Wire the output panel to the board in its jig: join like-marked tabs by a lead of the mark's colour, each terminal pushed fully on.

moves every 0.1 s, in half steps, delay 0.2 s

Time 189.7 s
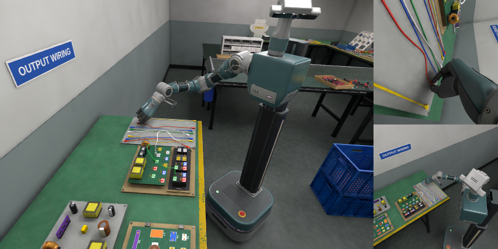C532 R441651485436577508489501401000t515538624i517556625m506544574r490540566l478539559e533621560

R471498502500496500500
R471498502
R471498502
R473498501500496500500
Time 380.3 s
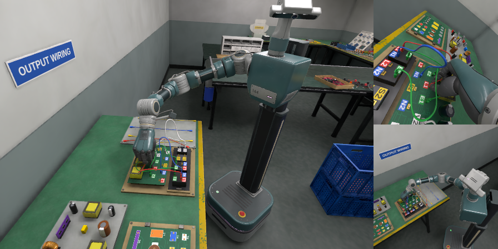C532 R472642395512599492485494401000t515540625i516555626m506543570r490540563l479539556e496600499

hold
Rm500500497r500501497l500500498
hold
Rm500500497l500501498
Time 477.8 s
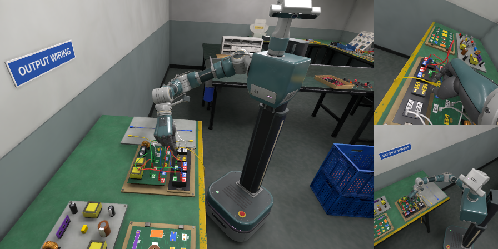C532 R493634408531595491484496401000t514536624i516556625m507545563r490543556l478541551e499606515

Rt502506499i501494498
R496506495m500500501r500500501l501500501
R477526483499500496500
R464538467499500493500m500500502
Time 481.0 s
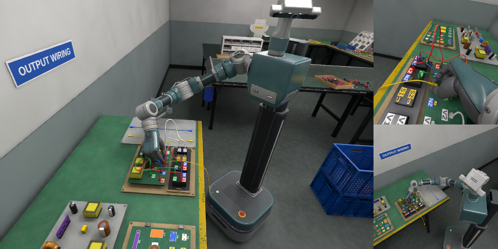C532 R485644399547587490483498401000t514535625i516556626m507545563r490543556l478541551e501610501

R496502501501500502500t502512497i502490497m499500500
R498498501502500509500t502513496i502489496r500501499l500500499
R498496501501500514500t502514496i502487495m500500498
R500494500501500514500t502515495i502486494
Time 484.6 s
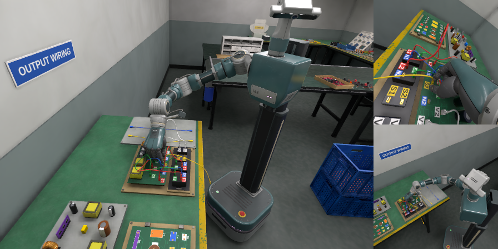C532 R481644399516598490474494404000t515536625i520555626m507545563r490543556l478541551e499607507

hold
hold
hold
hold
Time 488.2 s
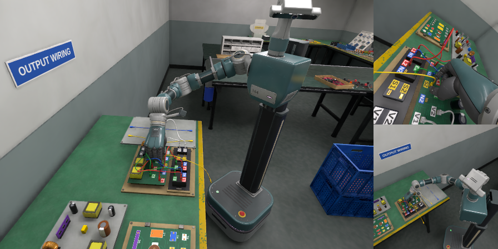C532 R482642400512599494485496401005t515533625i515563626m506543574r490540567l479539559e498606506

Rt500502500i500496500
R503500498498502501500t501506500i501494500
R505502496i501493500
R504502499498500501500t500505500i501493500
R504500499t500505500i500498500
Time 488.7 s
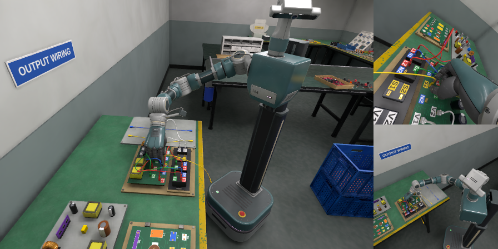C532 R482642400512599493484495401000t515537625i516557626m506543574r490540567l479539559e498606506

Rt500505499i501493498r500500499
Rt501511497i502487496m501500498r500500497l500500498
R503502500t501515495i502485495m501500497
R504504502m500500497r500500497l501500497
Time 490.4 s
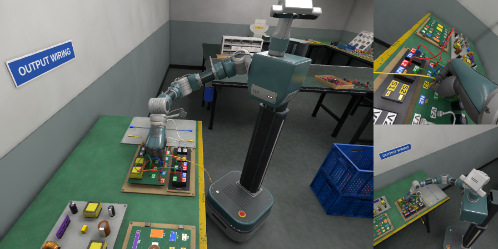C532 R481643400511599491485493401000t515539625i516554626m506544563r490541557l478541551e499607506

R503498500t501502498i501498498m500499506r500499504l501498503
R503494500t501495499i499507500m500499509r500499508l501498504
Rt500494500i499506499m500501507l501498507
Rt500495500i499506499m500500506
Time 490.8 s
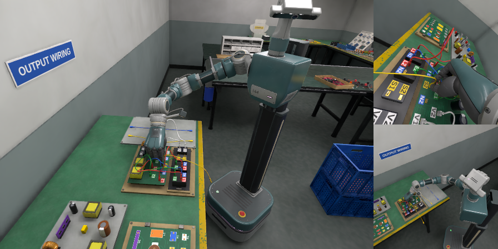C532 R481643400512599493485495401000t515538624i516555626m506544567r490541559l479540553e498606506

R502498503i499504499m500500502r500500502
Rt500499500i499504500m500500501r500500502
Rm500500501
Rt500501500
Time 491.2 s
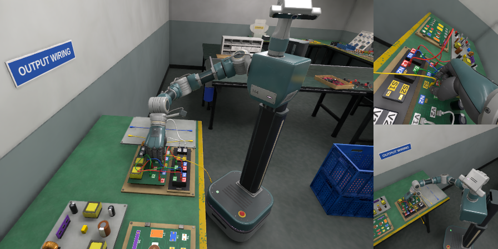C532 R482642400512599493485494401004t515533624i516561625m506544574r490540565l479539559e498606506

Ri500501501
Rt500497500i499505501
R503486500t500496500
R503468500
R502444499
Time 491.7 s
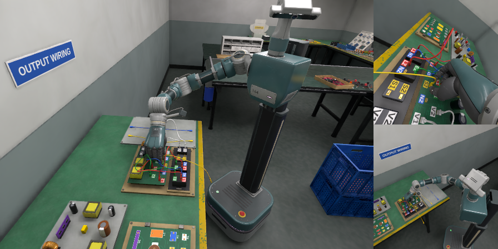C532 R482641400512599493485494401008t515531624i515565626m506544575r490540566l479539559e498606506

R503426498
R504410495i500499499
R506402495e482452483
R523404500501498504500i500499500
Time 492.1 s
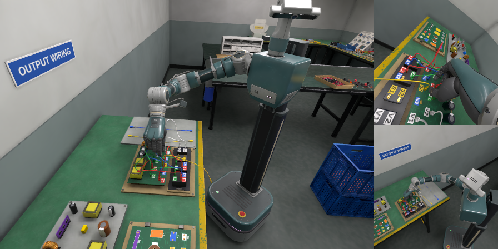C532 R482627400511599492485494401010t515529624i515566625m506544575r490540566l479539559e496600505

R546416510503496510500
R573448519507494515500
R594482526506494518500
R603506529507494519500
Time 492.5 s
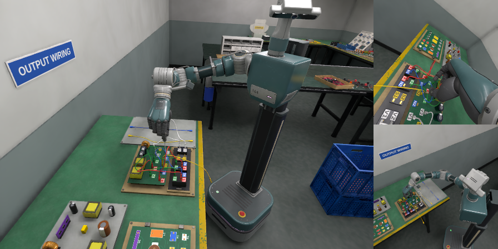C532 R490610402505600495487495401010t515529624i515565625m506544575r490540566l479539559e493592504

R603512532507492519500
R600522528506492518500
R598536525507494515500
R589556517506496511500
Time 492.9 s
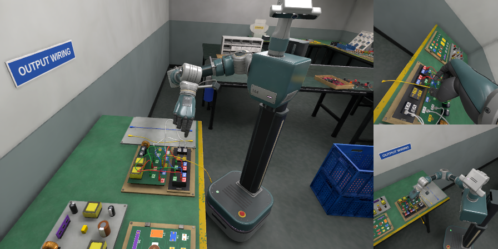C532 R510612408490600499493498400010t515529624i515565625m506544575r490540566l479539559e493593506

R575570508503496508500
R562582502
R556586500
R554590498e522548498
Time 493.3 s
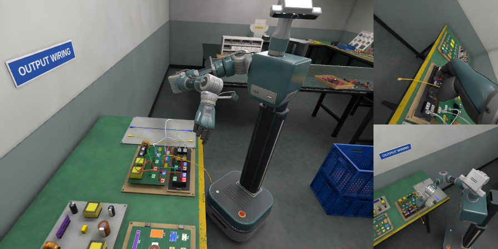C532 R526627411484599502495501400010t515529624i515565625m506544575r490540566l479539559e496601504

R553588500
R537558499
R517522499
hold
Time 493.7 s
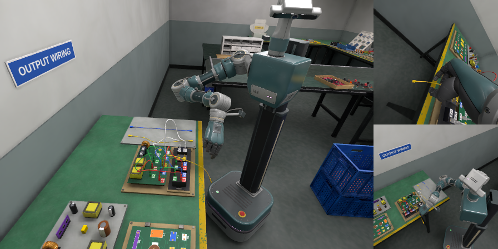C532 R536644411484599502495501400010t515529624i515565625m506544575r490540566l479539559e501611503

R500500500
R500502500
R508518497496496511500
R515542493492490522500
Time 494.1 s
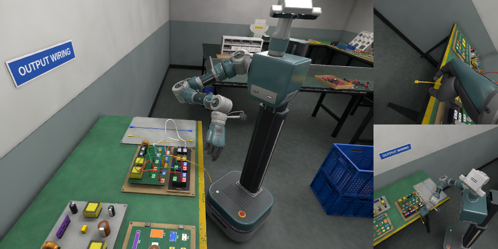C532 R536644410484599502495501400010t515529624i515565625m506544575r490540566l479539559e501611503

R521556491489488529500
R519560493489488531500
R519558493489488531500
R518558491488488530500
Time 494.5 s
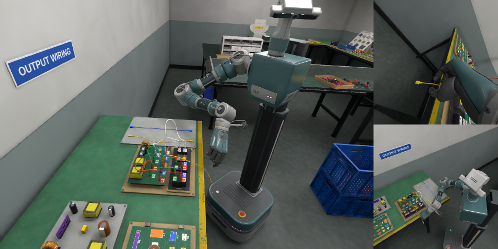C532 R538655409466594493504494400010t515529624i515565625m506544575r490540566l479539559e505618503

R513558490490488526500e521526504
R505556491492490522500e515518503
R495546491495494514500
R489534493
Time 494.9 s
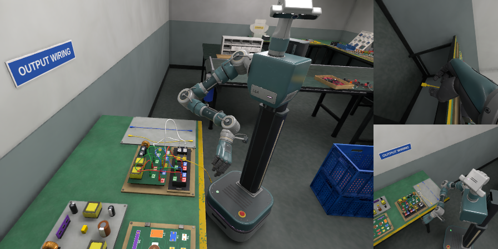C532 R540667406450585483514489402010t515529624i515565625m506544575r490540566l479539559e510624504

R490520497
hold
hold
hold
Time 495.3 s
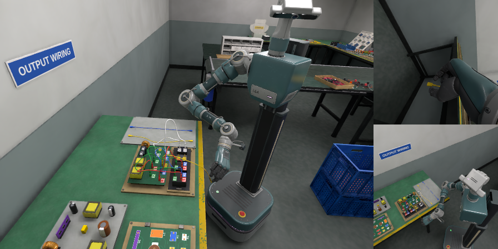C532 R538672405448584482515488402010t515529624i515565625m506544575r490540566l479539559e511625505

R495508496500502500500
R491514495500504500500
R495512496
hold
hold
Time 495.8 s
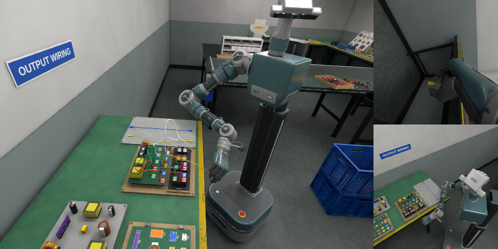C532 R536673405448584483513488402010t515529624i515565625m506544575r490540566l479539559e511625505

hold
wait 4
R499504498t500504500i500495500
R496506498
Rt500504500i501494500
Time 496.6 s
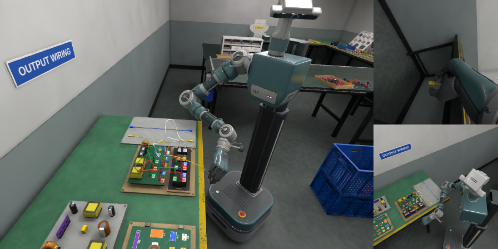C532 R536674405448584483513488402009t515530624i515564626m506544575r490540566l479539559e511625505

R500500500t500504500i501494500
Rt500504500i501494500
Rt500504500i501494500
Rt501503499i501496498m500500499r500500499
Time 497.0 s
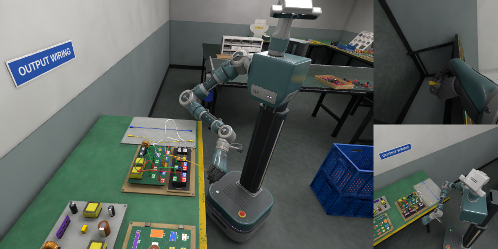C532 R535675405448584483513488402001t515534624i516557626m506544575r490540566l479539559e511625505

Rt501507497i501492496m500500497r500500497l500501498
Rt501510496i501490495l501500497
Ri501491497m500500497r500500497l501500497
Rt501508498i501494499m500500497r500500497l501500497
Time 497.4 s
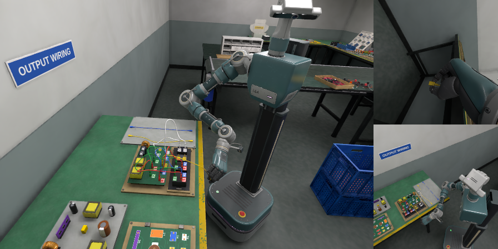C532 R535675405448584483513488402000t515535624i516554625m506544572r490541564l479539558e511625505

Rt501503500i500500501m500500497
R505484504500502500500i500501500m500500497r500500497l500500498
R509448515502506499500i500498499m500500497l500501499
R512414529502510496500t500502499m500500497r499501498e483478501
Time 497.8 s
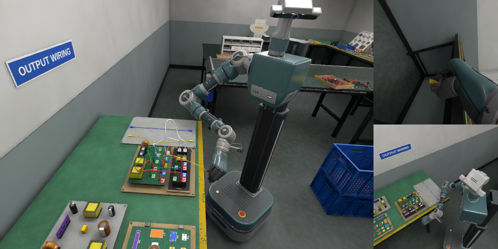C532 R536674405448584483513488402000t516539623i517552625m506544569r491540561l479539555e511625505

R512400531502512496500t500503499i501496499l500501499e479474496
R505402529502512496500t500504499i501495499e481474492
R490402526504514495500t500505499i501494498m500501498r500501498l500501499e477470493
R470406520504514495500t501507498i501493497l500501498e472462496
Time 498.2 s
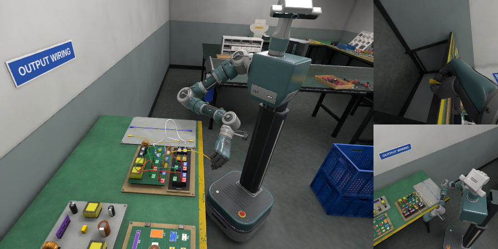C532 R537654411450585488505489401000t515539623i517551625m507544566r490541559l479540553e507620504

R453414514502512496500t501508497i501492497m500501498r500501498e468454504
R436430506502510496500t501507498i501494498r500501498
R418458495503510498500t500503499i500497499m500500499
R406484487502508499500t500502499i500498499m500499500r500501500
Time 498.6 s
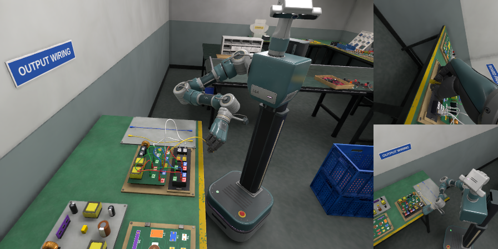C532 R528636415452588494496490401000t515540623i517550624m507545564r490542557l478541552e501611505

R401504483502508499500m500499501r500500501l500500501
R405514485t501504499i501496499
R417514491499502498500t501506498i501494498
R434510496t501507498i501493497m500500499r500500499
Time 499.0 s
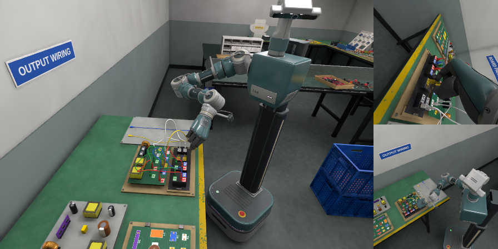C532 R507636412453588498490492401000t515539623i517551624m507544564r490542557l478541552e498606512

R453506498t501508498i501492497m500501499l500500499
R470502500t501507498i501494498r500501499
R488500501t500503499i500498499
Rm500500501r500500501l501500501
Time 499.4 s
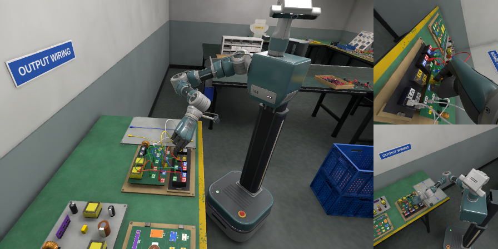C532 R495637412454589497490491401000t515540623i517550624m507545563r490543556l478541551e498604516

hold
Rm500499502
R504496499501500502500r500499501l500499501
R510488497505498504500t500499500i500501500m500499509r500498508l500498507
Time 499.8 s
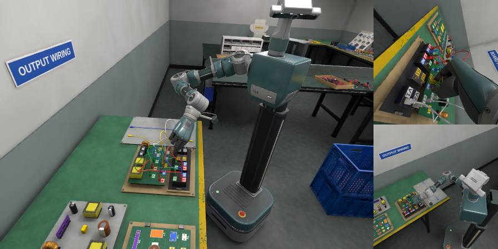C532 R495638412454589497490491401000t515539623i517551624m507545565r490543557l479541552e498604516

R521480494508496507500t500503499i500498499m500499506r500498506l501498505e493486478
R537478492510496510500t501503499m500500502r500500502l501500501
R547480489507496509500m500500497r500500497
R554488488505496506500m500500497
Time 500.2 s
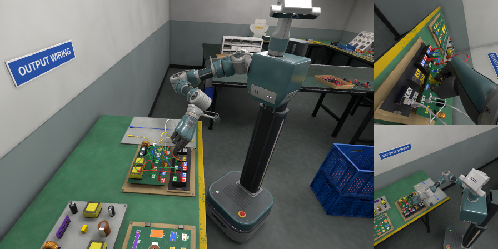C532 R499634411450587500492496400000t515539623i517552624m507543571r490541563l479539557e497602512

R554494488504498505500m500500497r499501498l500501498
R557498489504498502500r499501498
R557500489504500502500
R557500489504500502500l500500499
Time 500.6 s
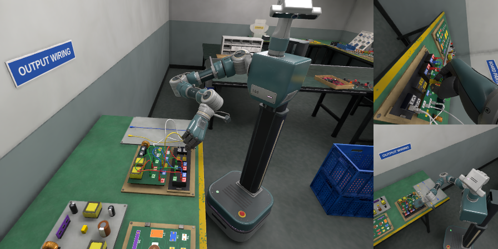C532 R510633408447585502494499400000t515539623i517551624m507544567r490541560l479541554e498604503

R557504489503498500500
R554508488502498499500
R553512490501500494500e511512469
R553514490500500490500
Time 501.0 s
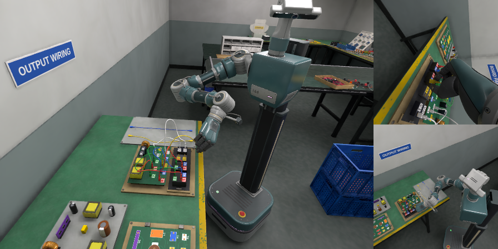C532 R521634406447585503495501400000t515539623i517551624m507544567r490541559l478541553e500607494

R551518491500500490500
R548524493500500490500
R544532494500500490500
R533540497500500490500
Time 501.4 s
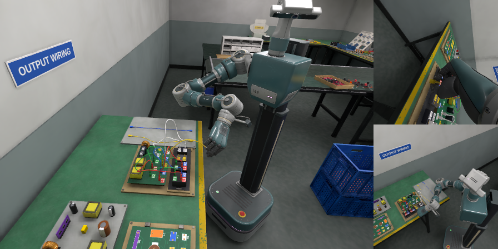C532 R532638404453588503495501400000t515539623i517551624m507544567r490541559l478541553e504611489

R522540498499500493500
R510522500
hold
R504500499
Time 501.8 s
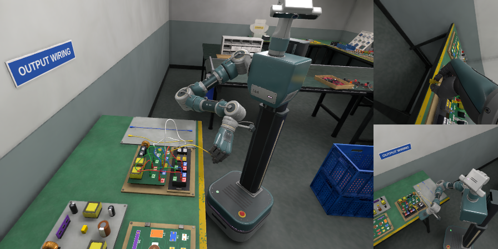C532 R537645404458590503495501400000t515539623i517551624m507544567r490541559l478541553e506616489

hold
R504506499
R509522498
R514538499
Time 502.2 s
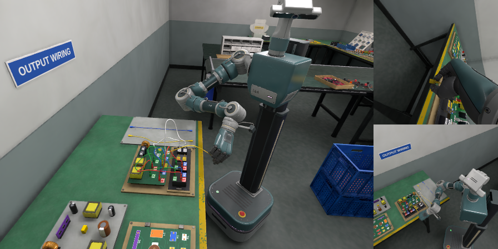C532 R537646404458590503495501400000t515539623i517551624m507544567r490541559l478541553e507616489

R519544498
R516536498
R510520500
hold
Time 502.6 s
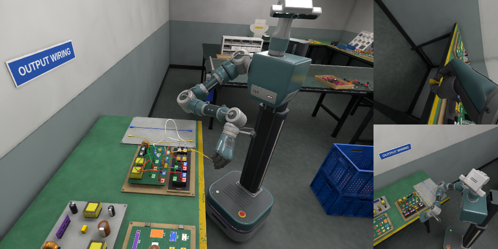C532 R540654403457590503495501400000t515539623i517551624m507544567r490541559l478541553e509620490

hold
Ri500498500
Rt500498500i499503500m500500502r500500502l500500502
Rt500493501i499509501m500501504r501498503l500500503
Rt500490501i499512501m500500505r500499506l501498505
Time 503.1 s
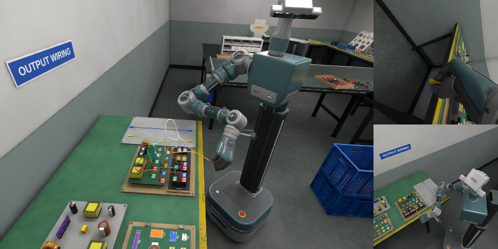C532 R540655403457590503495501400000t515539623i517552625m507544567r490541559l478541554e510621490

Ri499510501m499501504l501498503
Rl501499503
Rm500500502r500500502
Rr500500501
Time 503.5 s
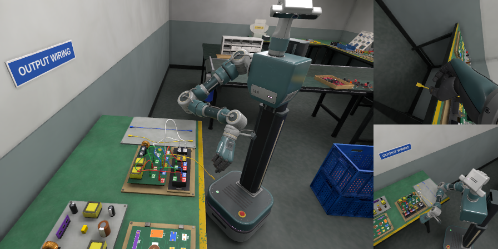C532 R540655403457590503495501400009t515530624i516563626m506544572r490540565l479539558e510621490

hold
Rm500499501
hold
hold
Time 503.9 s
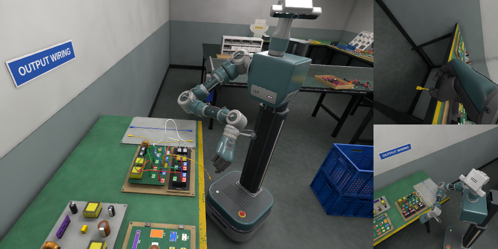C532 R540655403457590503495501400010t515529624i516564626m506544574r490540566l479539560e510620490

hold
hold
hold
hold
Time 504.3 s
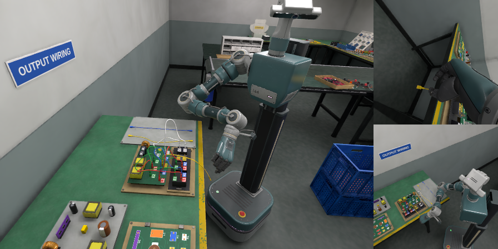C532 R540655403457590503495501400010t515529624i516564626m506543575r490540566l479539560e510620490

hold
hold
hold
R501524507495490509500e493498521
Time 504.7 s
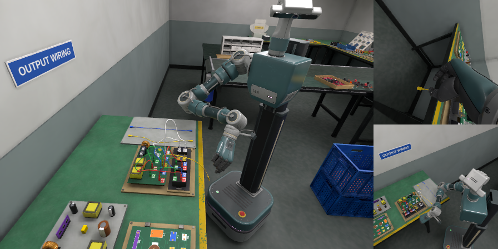C532 R540655403457590503495501400010t515529624i516564626m506543575r490540566l479539560e510620490

R499546516490480520500
R495556519490478523500
R491552515492482519500
R486544505496490511500
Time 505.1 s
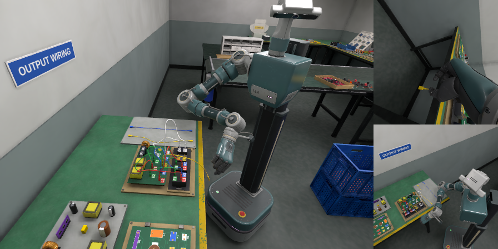C532 R539661405449586495505497400010t515529624i516564626m506543575r490540566l479539560e509621496

R487534500
R490520497
hold
hold
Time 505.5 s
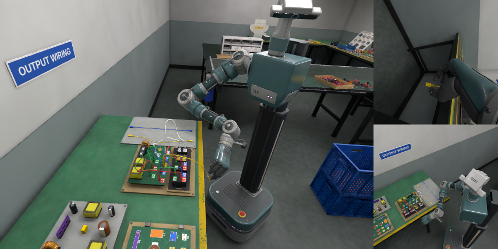C532 R536669406444582489511495401010t515529624i516564626m506543575r490540566l479539560e509622501

hold
R496508498
R490516497502502499500
R493512498
R499504498
